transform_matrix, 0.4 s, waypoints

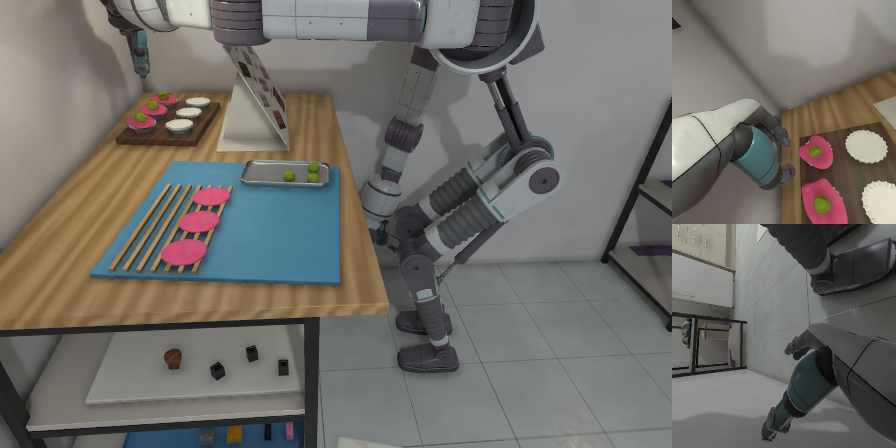R 6 -357 232, -80 -60 1, -47 62 -62, 119, tips 21 -14 152, 30 130 154, 6 130 155. L 946 -76 964, -1 -1 -100, -42 91 0, 30, tips 22 -33 153, 34 -83 154, 9 -83 154. Base. Camera 333 1229 1306, 2 -84 -54, -100 -5 3
right matrix: -0.371 -0.473 -0.799 0.006 0.501 0.623 -0.601 -0.357 0.782 -0.623 0.006 0.232; gripper: 0.119; thumb: 0.021 -0.014 0.152; index: 0.030 0.130 0.154; middle: 0.006 0.130 0.155
left matrix: -0.908 -0.420 -0.007 0.946 -0.419 0.908 -0.006 -0.076 0.009 -0.002 -1.000 0.964; gripper: 0.030; thumb: 0.022 -0.033 0.153; index: 0.034 -0.083 0.154; middle: 0.009 -0.083 0.154
base: 0.000 0.000 0.000

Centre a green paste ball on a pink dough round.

right matrix: -0.371 -0.471 -0.800 0.006 0.500 0.625 -0.600 -0.358 0.783 -0.622 0.004 0.232
left matrix: -0.908 -0.419 -0.007 0.915 -0.419 0.908 -0.005 -0.109 0.009 -0.002 -1.000 0.911; middle: 0.009 -0.084 0.154
